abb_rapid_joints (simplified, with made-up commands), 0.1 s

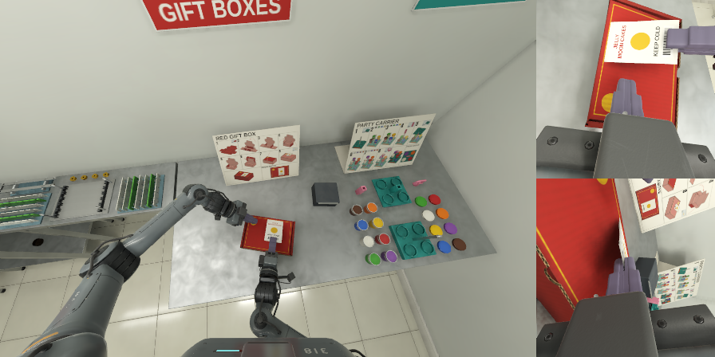R joints -20 2 -62 83 70 -3 -79, 290 -22 986, 90 -14 -42, 42 -6 91, 0. L joints 29 33 -55 80 -66 1 16, 372 64 999, -20 -69 -70, -98 15 14, 0. Torso joints 697. Base. Head 0 66. Camera 220 0 1807, 41 0 -91, 0 -100 0
T_ROB_R: MoveAbsJ [-20.2,1.5,-62.4,83.0,69.6,-2.8,-79.0], v10, fine, tool0;
T_ROB_R: g_MoveTo 0.3;
T_ROB_L: MoveAbsJ [29.3,32.6,-55.3,80.1,-65.9,0.7,16.1], v10, fine, tool0;
T_ROB_L: g_MoveTo 0.0;
Set_torso [697.1];
Set_base [0.0,0.0,0.0];
Set_head [-0.1,65.9];

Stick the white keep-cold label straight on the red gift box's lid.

T_ROB_R: MoveAbsJ [-20.5,0.4,-61.8,78.3,69.0,-0.8,-75.8], v200, fine, tool0;
T_ROB_R: g_MoveTo 0.0;
T_ROB_L: MoveAbsJ [29.6,29.9,-56.2,78.5,-64.8,-0.8,16.3], v150, fine, tool0;
T_ROB_L: g_MoveTo 0.3;
Set_base [-0.1,0.0,0.0];
